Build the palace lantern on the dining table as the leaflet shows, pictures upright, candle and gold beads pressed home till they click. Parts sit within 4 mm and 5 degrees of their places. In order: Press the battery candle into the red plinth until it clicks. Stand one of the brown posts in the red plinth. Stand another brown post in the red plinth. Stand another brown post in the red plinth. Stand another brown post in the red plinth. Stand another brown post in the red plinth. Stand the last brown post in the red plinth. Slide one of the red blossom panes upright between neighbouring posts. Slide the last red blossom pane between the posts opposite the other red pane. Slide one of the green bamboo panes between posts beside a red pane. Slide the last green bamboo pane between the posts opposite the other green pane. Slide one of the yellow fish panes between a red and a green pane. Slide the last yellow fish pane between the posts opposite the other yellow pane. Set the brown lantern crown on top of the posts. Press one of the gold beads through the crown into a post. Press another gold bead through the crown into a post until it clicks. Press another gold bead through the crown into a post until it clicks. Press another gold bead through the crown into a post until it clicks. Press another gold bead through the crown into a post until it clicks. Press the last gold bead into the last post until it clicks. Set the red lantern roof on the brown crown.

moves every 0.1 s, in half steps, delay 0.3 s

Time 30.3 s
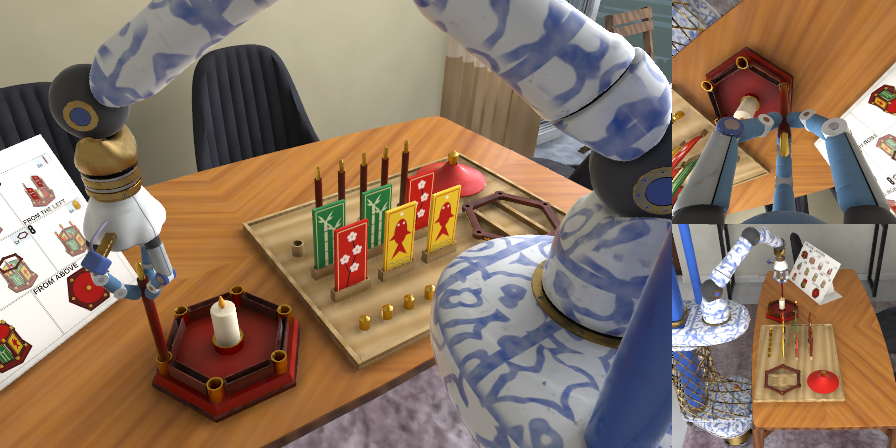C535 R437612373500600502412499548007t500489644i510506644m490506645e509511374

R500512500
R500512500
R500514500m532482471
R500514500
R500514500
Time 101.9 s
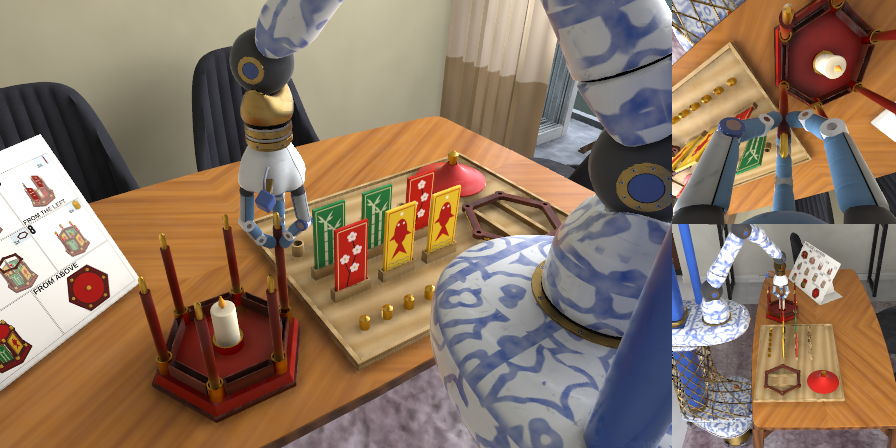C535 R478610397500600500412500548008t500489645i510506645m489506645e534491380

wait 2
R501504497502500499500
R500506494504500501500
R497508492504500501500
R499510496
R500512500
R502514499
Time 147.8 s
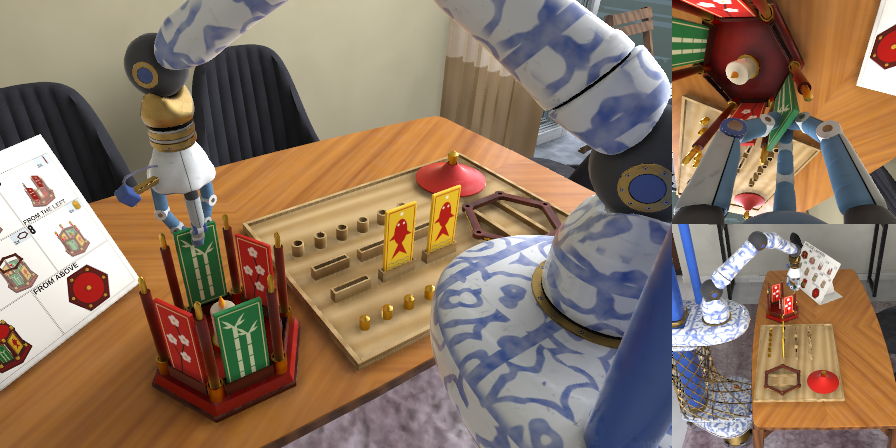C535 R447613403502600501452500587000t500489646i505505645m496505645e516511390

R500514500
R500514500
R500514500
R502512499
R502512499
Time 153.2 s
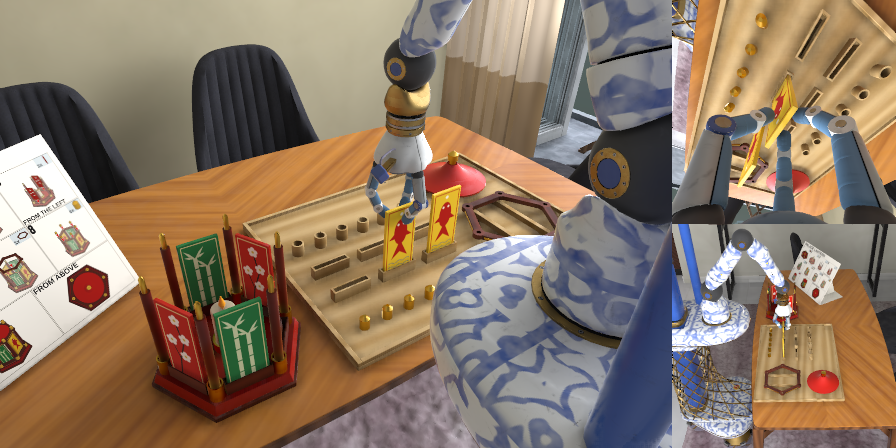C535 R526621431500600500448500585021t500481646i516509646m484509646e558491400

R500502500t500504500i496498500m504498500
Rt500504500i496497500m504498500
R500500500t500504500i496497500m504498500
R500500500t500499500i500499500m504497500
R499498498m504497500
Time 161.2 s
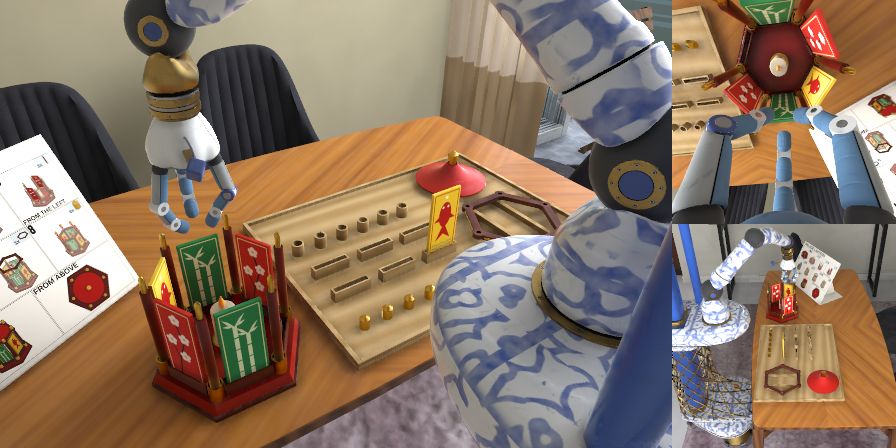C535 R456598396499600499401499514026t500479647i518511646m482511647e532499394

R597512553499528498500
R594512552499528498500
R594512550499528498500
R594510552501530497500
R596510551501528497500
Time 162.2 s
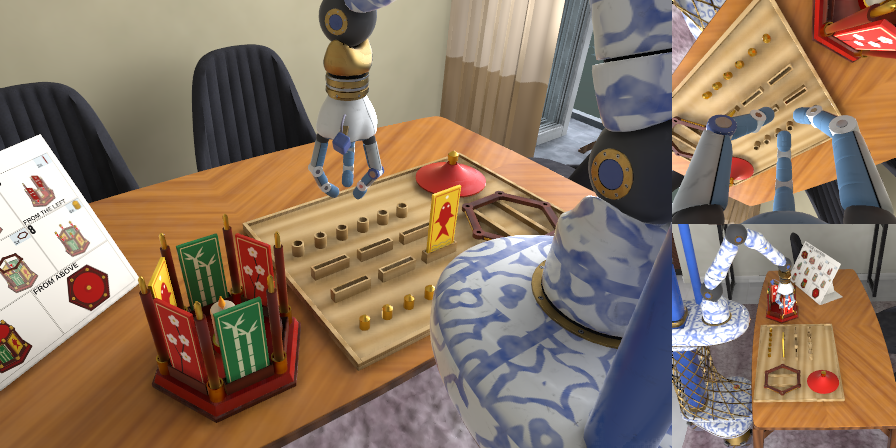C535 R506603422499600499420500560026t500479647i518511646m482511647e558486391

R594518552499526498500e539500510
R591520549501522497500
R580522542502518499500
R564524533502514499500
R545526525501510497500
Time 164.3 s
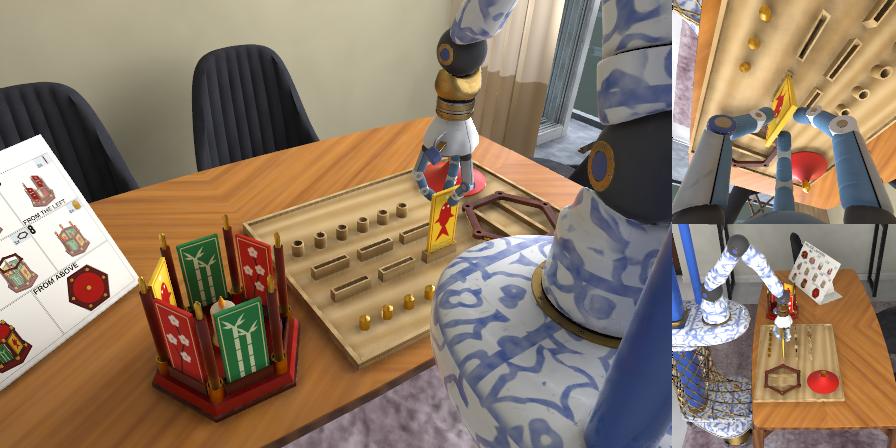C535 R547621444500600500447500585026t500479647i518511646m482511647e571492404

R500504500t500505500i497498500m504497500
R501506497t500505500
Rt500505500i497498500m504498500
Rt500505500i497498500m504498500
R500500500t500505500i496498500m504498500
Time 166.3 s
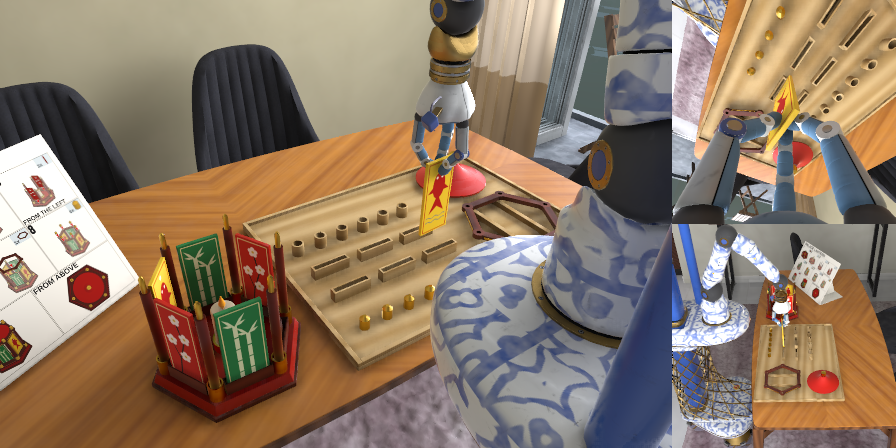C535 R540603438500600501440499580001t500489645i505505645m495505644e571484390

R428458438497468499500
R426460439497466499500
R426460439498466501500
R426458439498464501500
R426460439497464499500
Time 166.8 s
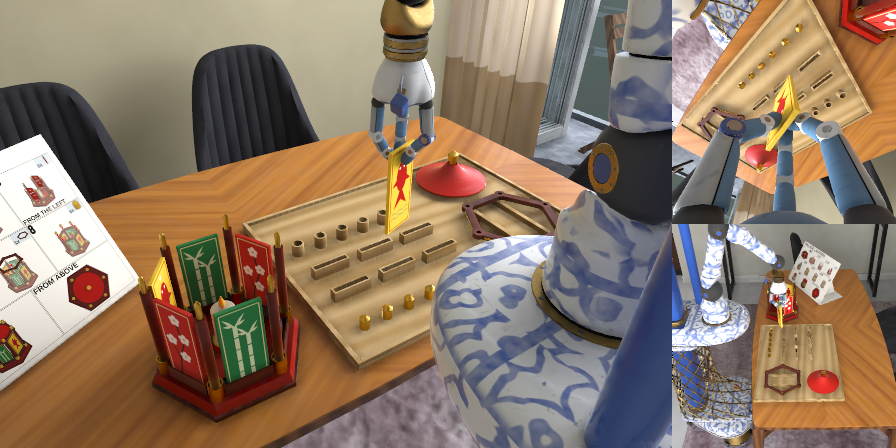C535 R519588420501600500419501558001t500489645i505505645m495505644e567479375

R426460439498466501500
R426460439498466501500
R428460438498468501500
R428460438498468501500e484504516
R431464441497470499500e480508522
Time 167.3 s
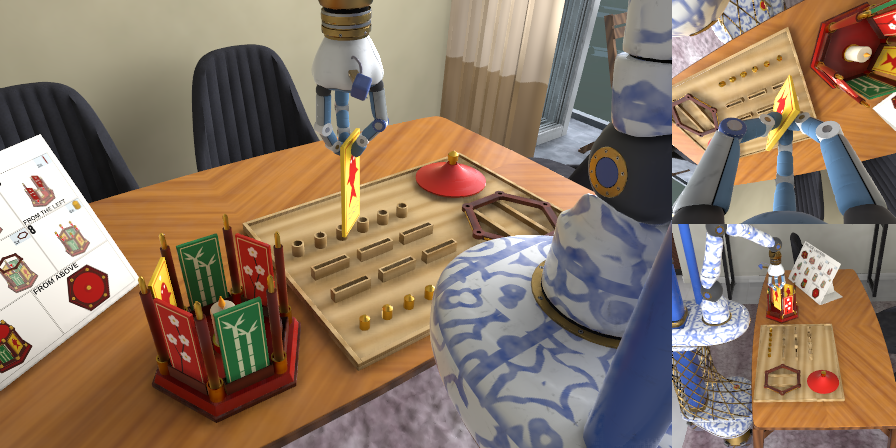C535 R501578405501600500405501532001t500489645i505505645m495505644e564478370

R434470444498474501500e472510522
R443492452498480501500
R455514463498484501500
R471544476500490500500
R485568486501494502500
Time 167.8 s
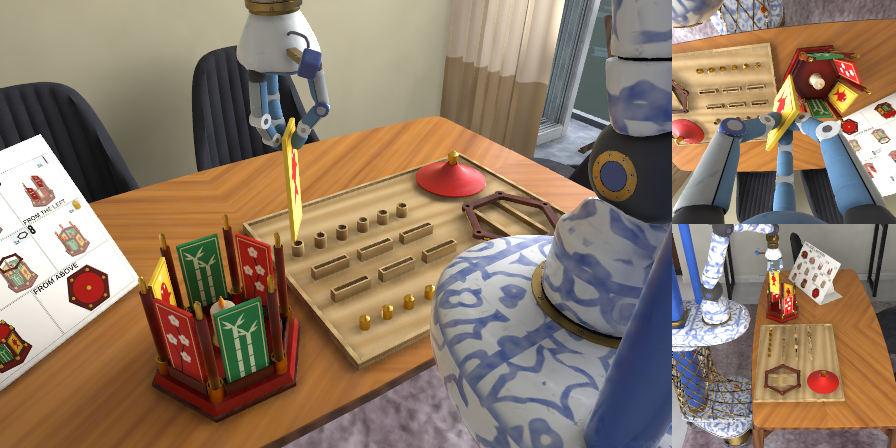C535 R481568389502600500400502504000t500490645i505505645m495505644e557481376

R494588496
R498600501
R501604502
R502600499
R502588499
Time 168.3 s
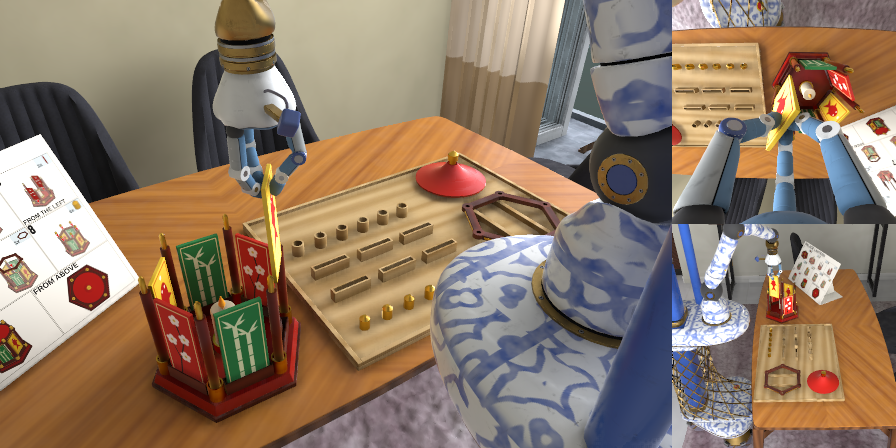C535 R477584385502600500400502499000t500490645i505505645m495505644e549485382

R501574502
R501556502
R501536502
R500518500
hold
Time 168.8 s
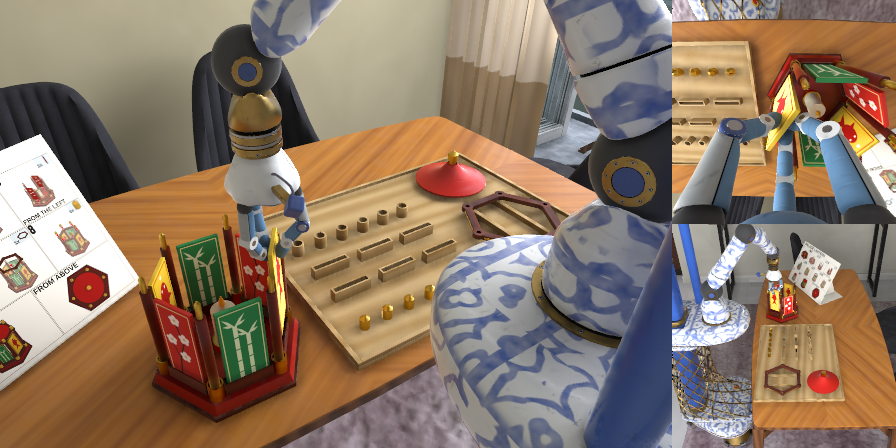C535 R477608385502600500400502499000t500490645i505505645m495505644e537494390

hold
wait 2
R502504499
R501506496499500503500
R501510496
R501512497
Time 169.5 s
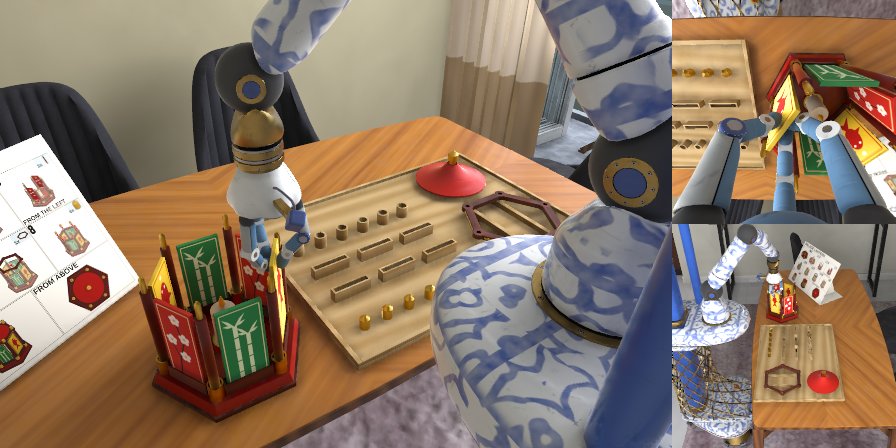C535 R477610385502600500400502499000t500490645i505505645m495505644e536494391

R500512500
R500512500
R500514500
R500514500
R500514500
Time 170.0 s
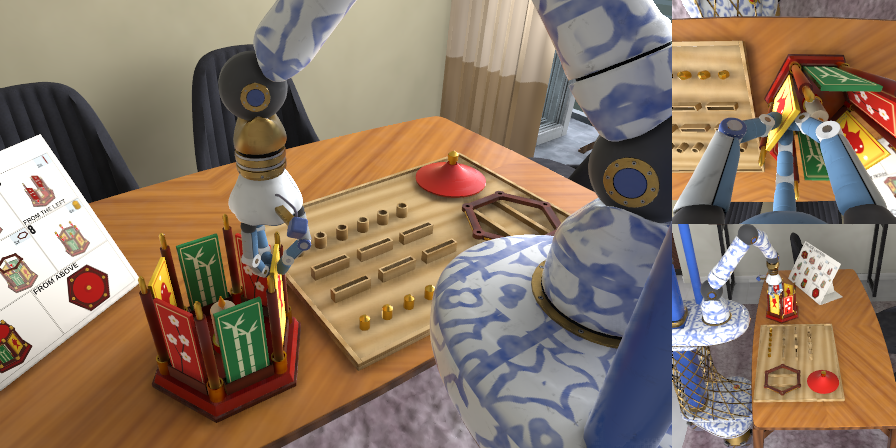C535 R477613384501600499400501499000t500490645i505505645m495505644e536495391

R500512500
R500512500
R500514500
R500514500
R500512500
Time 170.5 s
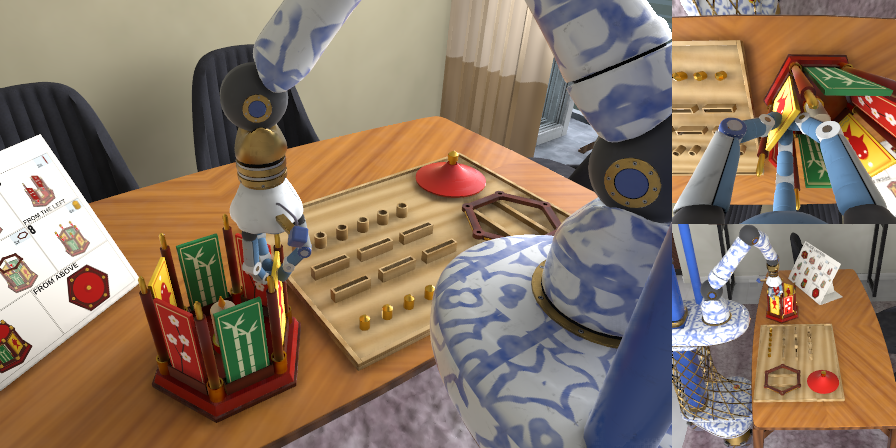C535 R477616384501600499400501499000t500490645i505505645m495505644e533496392

R500508500
R500502500
hold
hold
hold
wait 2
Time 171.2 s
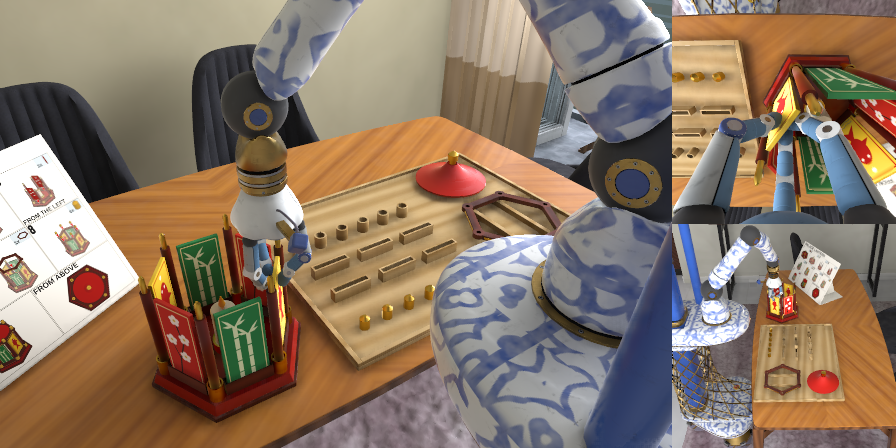C535 R477618384501600499400501499001t500490645i505505645m495505644e532497392

Rt500527482i471481471m528482473
Rt500514492i484489488m515490489
R500500500t500499500i499500500m501500500
Ri501500500m499500500
R500500500t500499500i501501500m499501500
R500498500t500499499i501501499m499501499
R500492500t500498499i502501499m498501499
R500472500t500492500i509504500m492503501
R503450501t500492501i510504501m491503502
R508434504500502500500t500495501m492503502
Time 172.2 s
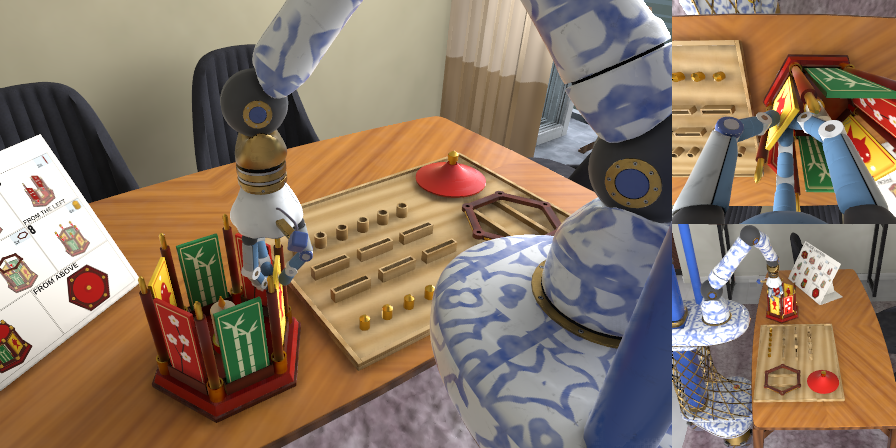C535 R477617384501600499400501499007t500486646i507507645m492507644e533497392

R513434508i505501501
R528450520500506500500
R546470535500510500500
R563494548499514498500m499500500
R575514559499518498500
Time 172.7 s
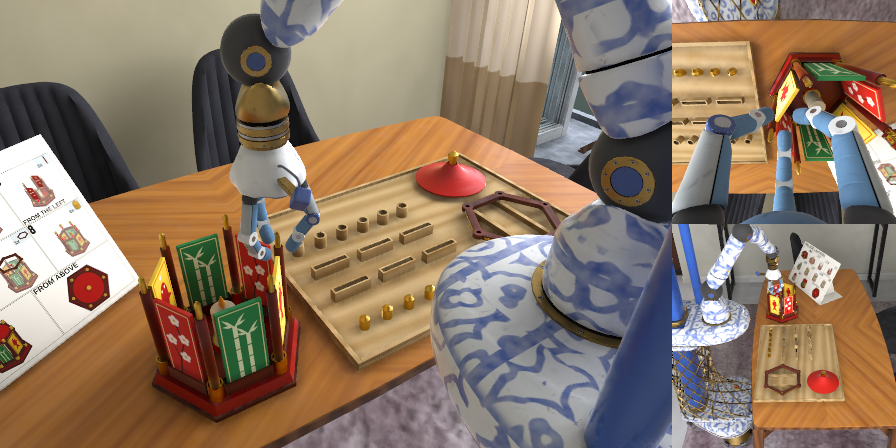C535 R480601387500600500400500501026t500478646i518511646m483511646e544489387

R581524563499520498500
R583526562500522500500
R583528562502522499500
R583528562501522497500
R581528563501524497500
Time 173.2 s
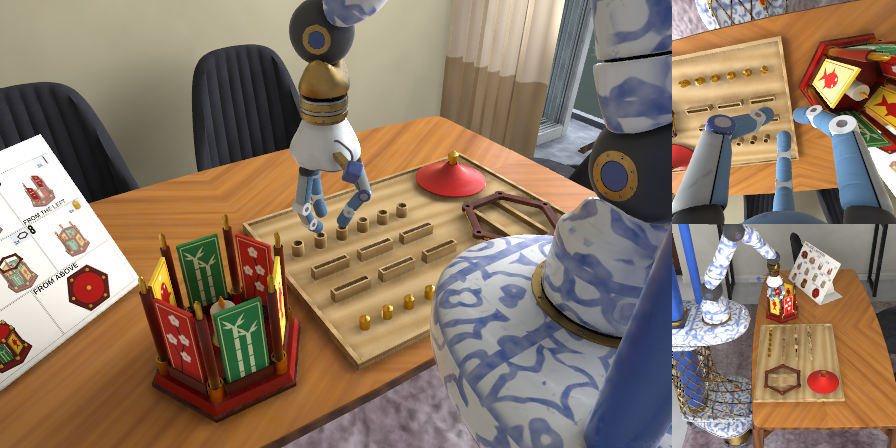C535 R498602400500600499401500516027t500478647i518511646m482511646e554485386

R583528562500524500500e536500513
R582528560500524500500e536502517
R582528560502524499500e531502517
R580528561502524499500e529504517
R581526563502524499500e530508519
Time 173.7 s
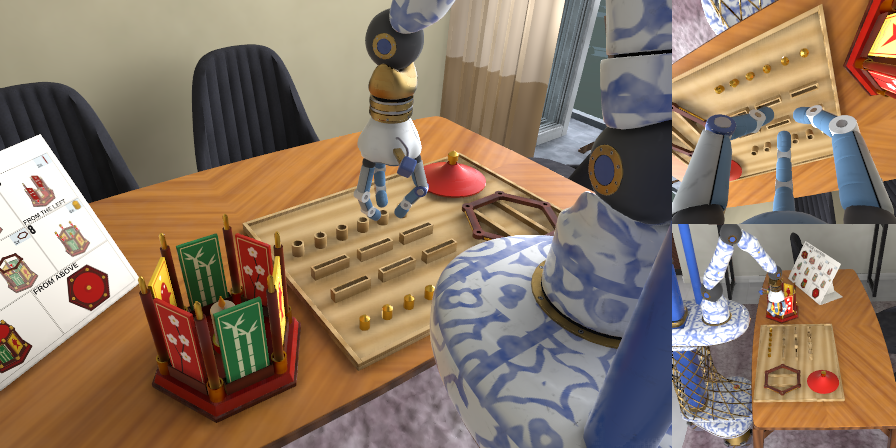C535 R520609416500600499407500537027t500478647i518511646m482511646e563484389

R583526562501524497500e533510522
R582528560501526497500
R580528561502524499500
R581528563502524499500
R583530562502524499500
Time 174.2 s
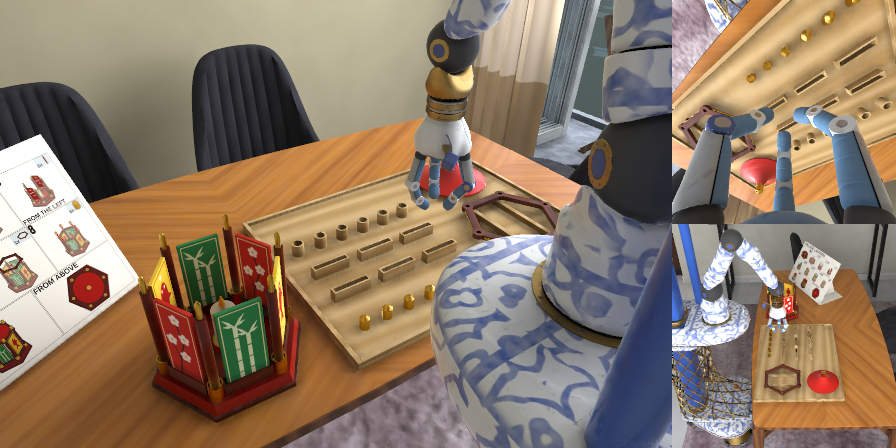C535 R545617434500600499419500559027t500478647i518511646m482511646e573488399

R582532560502522499500
R580532561502522499500
R580532561502522499500
R578534560502520499500
R575536557501518497500
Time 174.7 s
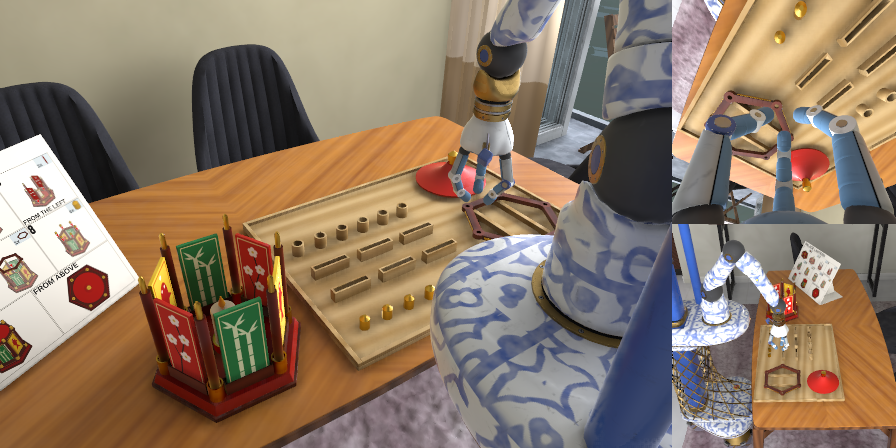C535 R567625451499600499434500575027t500478647i518511646m482511646e584495408

R566536549501514497500
R554534540502512499500
R534530526502508499500
R518524515502504499500
R507514508
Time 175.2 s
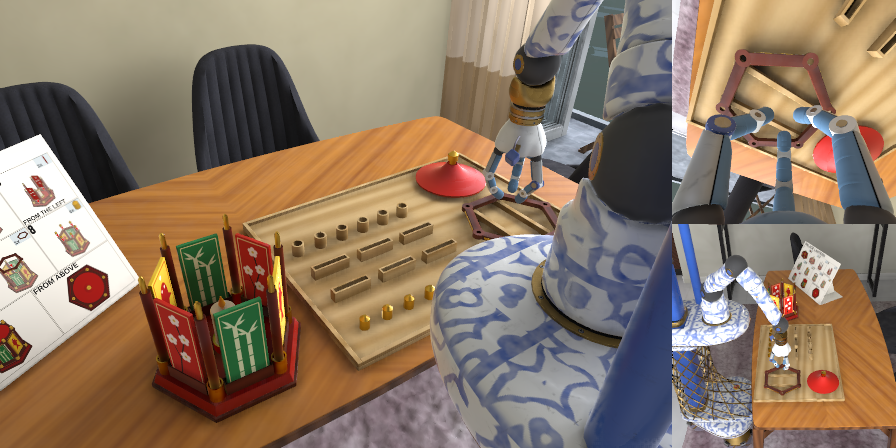C535 R586634464500600499446500584027t500478647i518511646m482511646e593506417

hold
hold
hold
hold
Ri501501500m499500500
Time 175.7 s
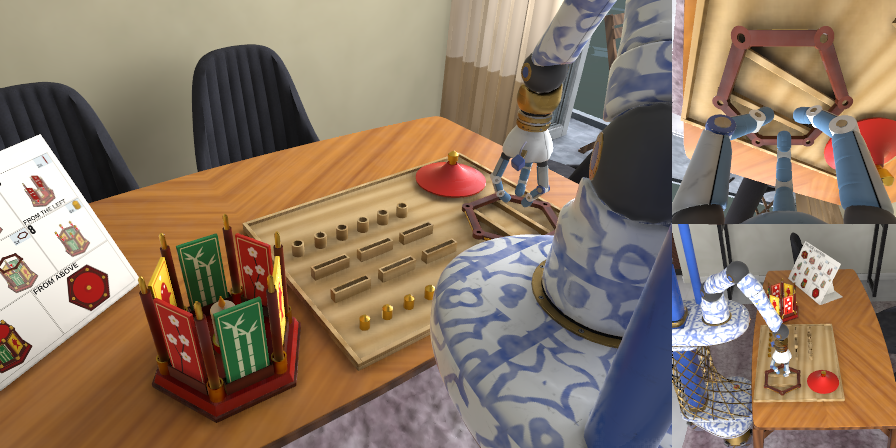C535 R589637467500600500448500585027t500478647i518511646m482511646e595509419

Rt500487504i512507504m488507504
Rt500455504i538522504m462522504
Rt500432491i559534492m442534493
Rt500435480i562535479m439535480
Rt500458478i542524477m457525477
Rt500480486m478512484
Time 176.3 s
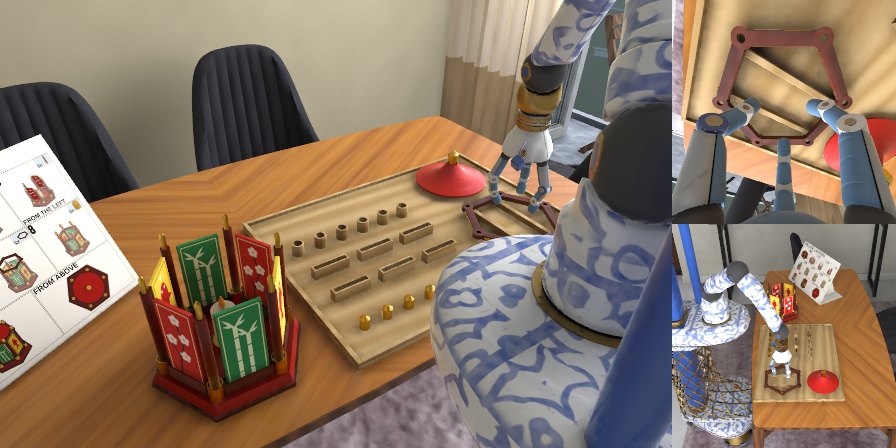C535 R589637467500600500448500585110t500434650i553531651m447531651e594509419

hold
hold
Rt500499498m499501499
R499506498
R501522496i504502497
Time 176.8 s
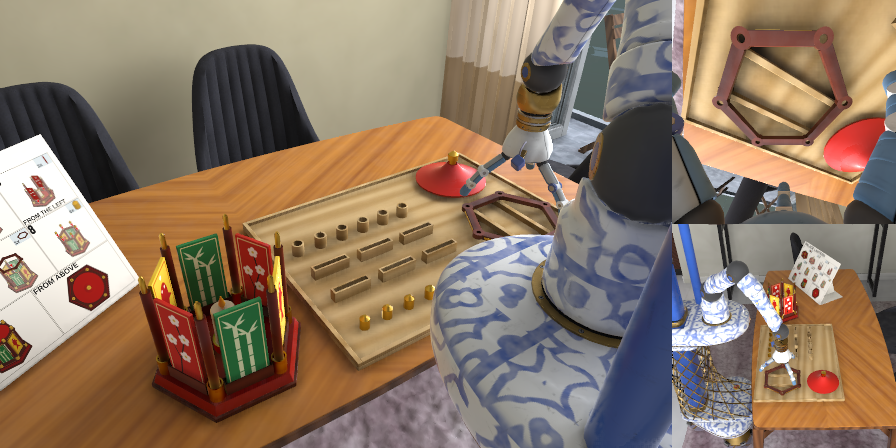C535 R589637467500600500448500585142t500391628i592553631m405554629e594509419

R501540496
R501554497
R499558498
R499548498
R500536500
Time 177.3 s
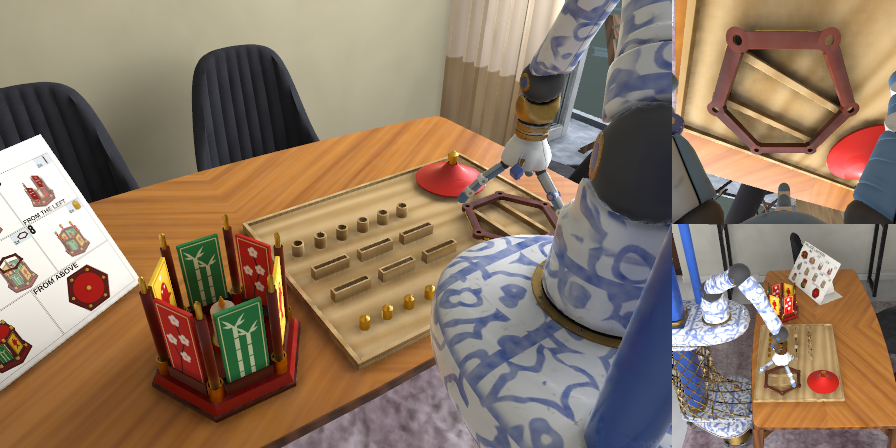C535 R589643466500600500448500585142t500391627i595555629m404555628e594511421

R501520502
R500508500
hold
hold
Rt500503502i497499502m503498502
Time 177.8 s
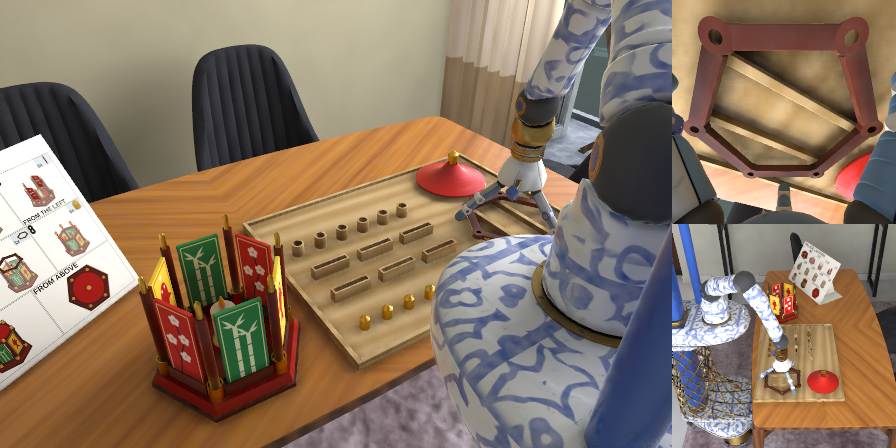C535 R589652466500600500448500585142t500391627i596555628m404555628e594519426

R500504500t500508507i491495506m509495506
Rt500512510i488494508m512493508
R500504500t500512509i490494508m510494507
Rt500507504i491495506m509495506
R500502500t500516508i477486511m523487511
R500502500t500528510i460477512m539477512
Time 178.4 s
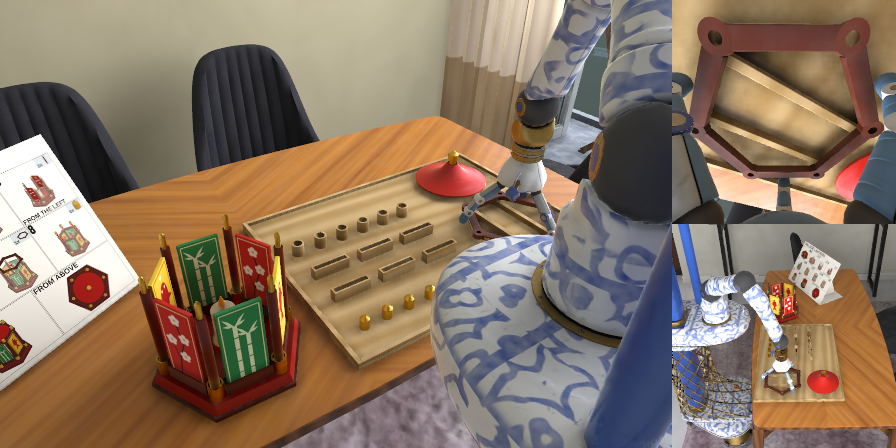C535 R589652466500600500448500585142t500402636i586550636m415549636e594519426

R500502500t500531511i458475512m542476512
R500502500t500530510i459476512
R500498500i460477512m541477511
R500482500t500529510i461477512m540477512
R497460499t500527510i463478512m538478512
R487440492t500526509i465479511m536479511
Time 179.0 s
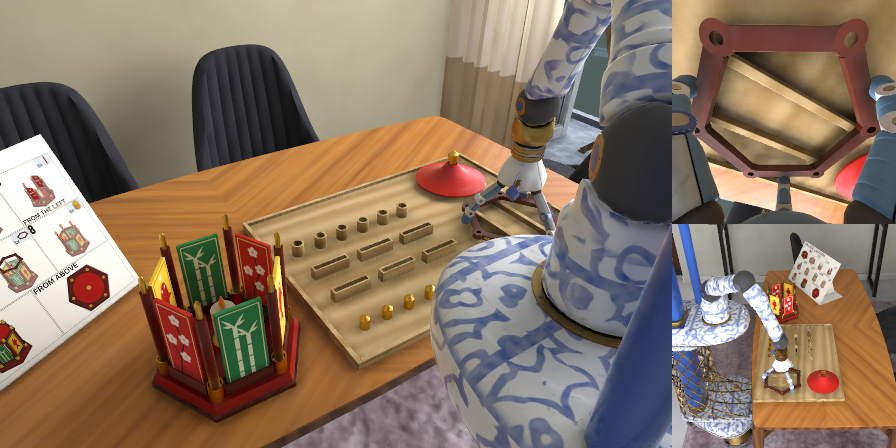C535 R589652466500600500448500585142t500404637i583548637m418547638e594519426

R473426484t500524509i467480511m534481511e493436454
R457426475t500522508i470482511m531482511
R446432466i471482511m530483511
R432440458t500521508i472483511m529484511
R422444453t500522509i471482511m530483511
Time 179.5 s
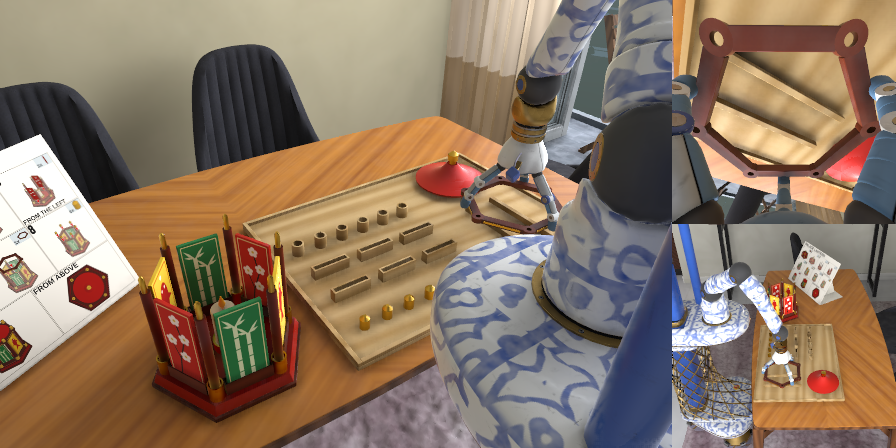C535 R585637463500600501448499585142t500404637i583548637m417547638e591506417

R417450448498502501500t500524509i469481511m532482511
R414458447i468481511m533481511
R411464446
R409466445
R409470445t500525509i467480511m534481511
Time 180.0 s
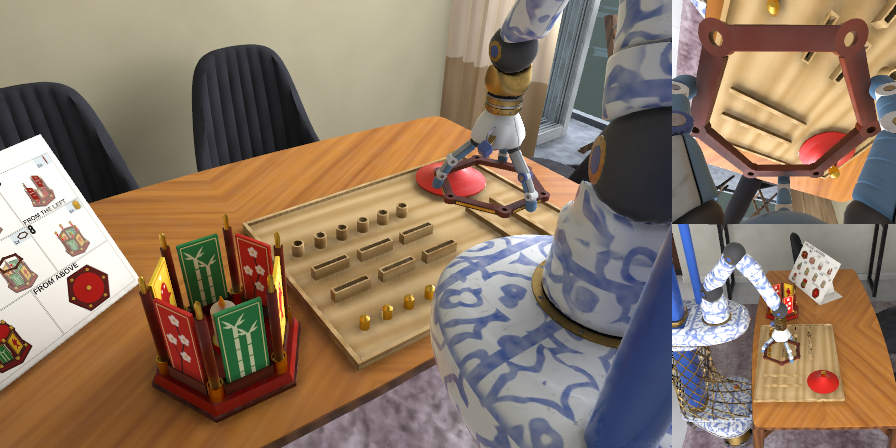C535 R565621451500600501448500586142t500404637i583548637m418547638e579492405

R409472445
R408474443
R408476443499500503500t500526510i466479512m534480511
R406478444
R407478445
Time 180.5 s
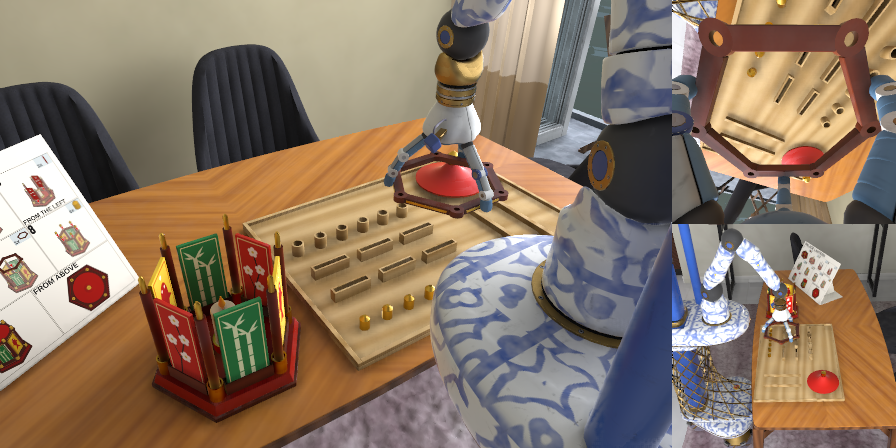C535 R543613438501600501449500586142t500404637i583548637m418547638e570486395

R409478445i466480512
R409478440e478496478
R409478440t500525510i467480512m533481511
R408480443
R408482443499502503500
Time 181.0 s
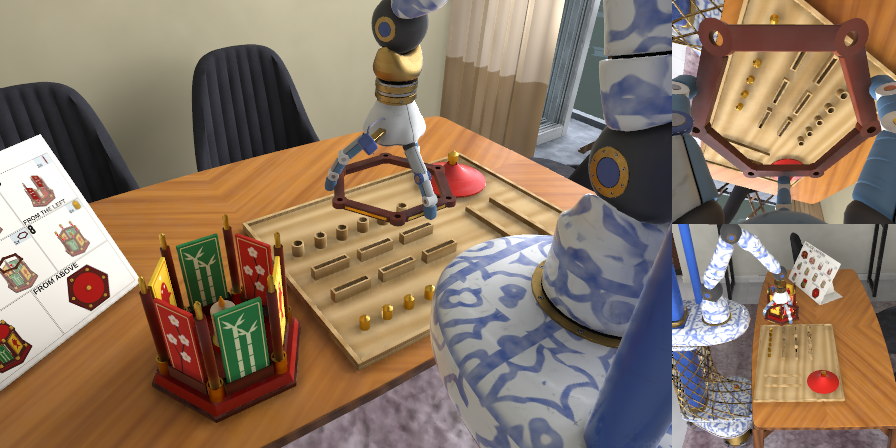C535 R516605422500600501449500586142t500404637i583548637m418547638e559484386

R410482442
R409482440t500525509i468481512m532482511
R407486439
R408490441
R408494441t500526510i467480512m533481511
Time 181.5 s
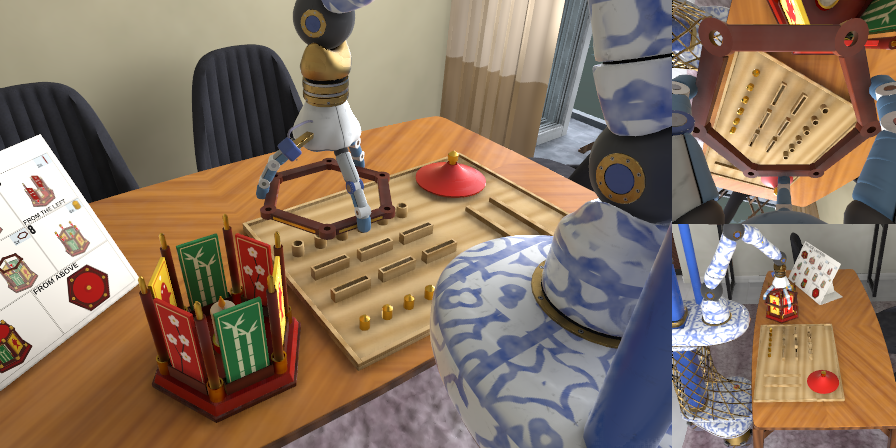C535 R491599406500600500450500586142t500404637i583548637m418547638e549485384

R411500444
R416508447i466479512m534480511
R432520456
R450530466t500525509i467480512m532481511
R470534481
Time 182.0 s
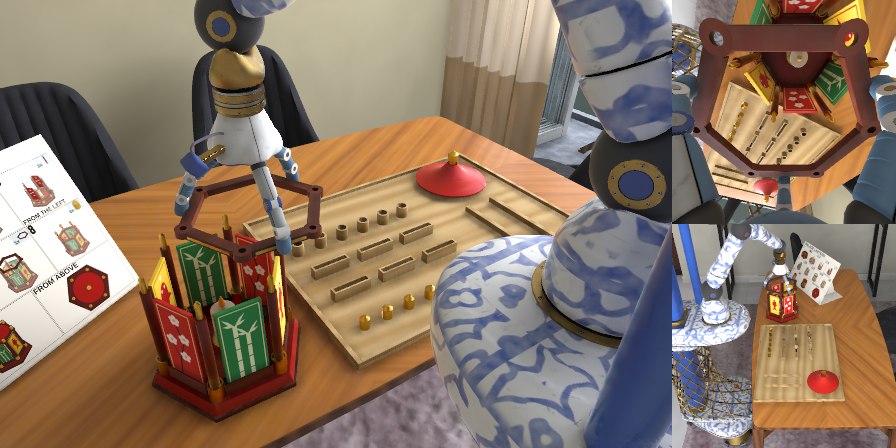C535 R469597392501600500450500586142t500404637i583548637m418548638e537491383

R487532494
R497520499
hold
hold
hold
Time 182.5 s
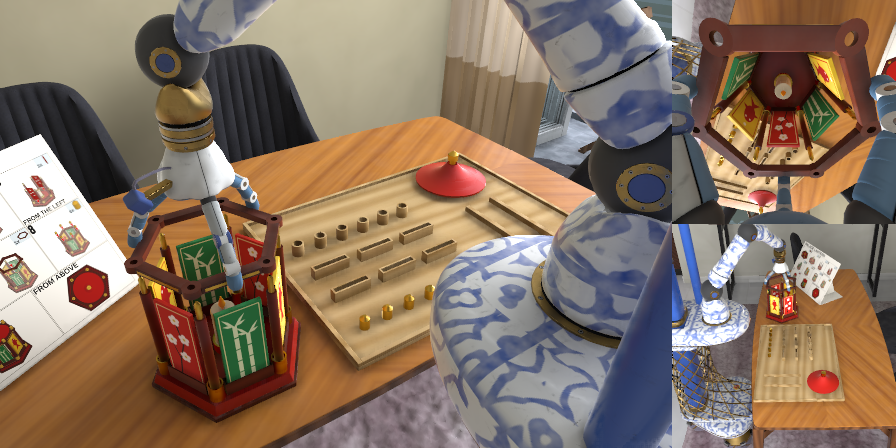C535 R457604384500600500450500586142t500404637i583548637m418548638e525498383

hold
R503504501
R505508502501500497500
R505510502e498504507
R501512502
R500514500
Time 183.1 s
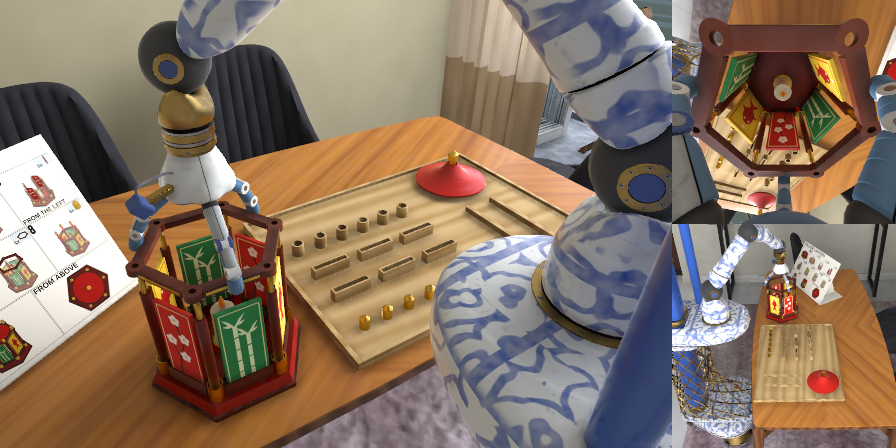C535 R457605385500600501450500586142t500404637i583548637m418548638e525498383

R500512500
R502512499
R500514500
R500514500
R500512500
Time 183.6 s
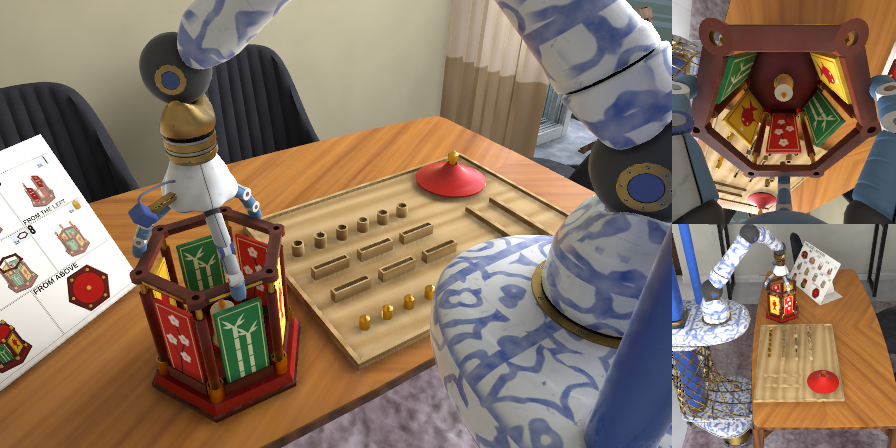C535 R457608385501600501450500586142t500404637i583548637m418548638e524499384

R500512500
R500512500
R500514500
R500514500
R500512500
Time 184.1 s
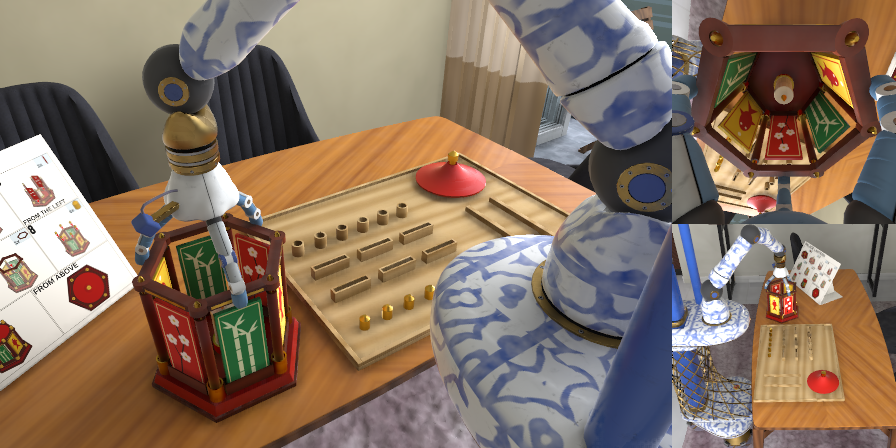C535 R457611385501600501450500586142t500404637i583548637m418548638e523501385

R500510500m531481511
hold
hold
Rt500516507i479487510m520488509
Rt500504502i495497503m505497503
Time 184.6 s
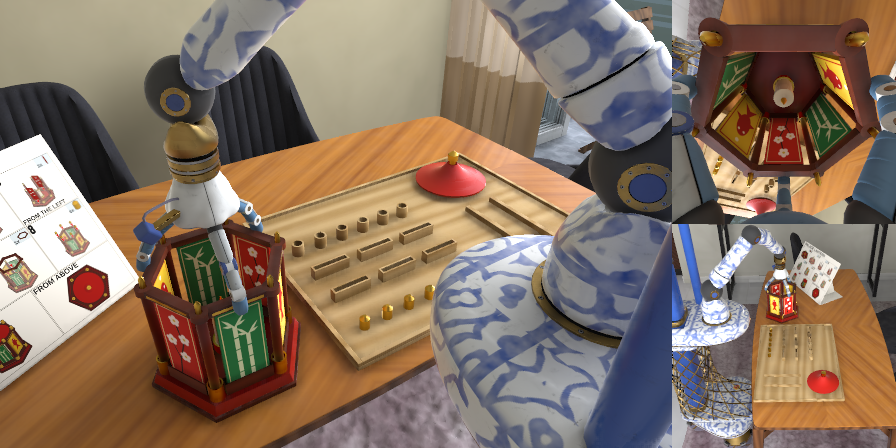C535 R457613385501600501450500586142t500404637i583548637m418547638e522502385

R501502502t500499500i501500500m499500500
Rt500499499i501501499m499501499
R500498500t500499499i501501499m499501499
R500494500t500498498i502501499m498501499
R500486500t500493494i507504496m493504496
R500474500t500490492i509505494m490506493
R502462499
R502458499
R499460498
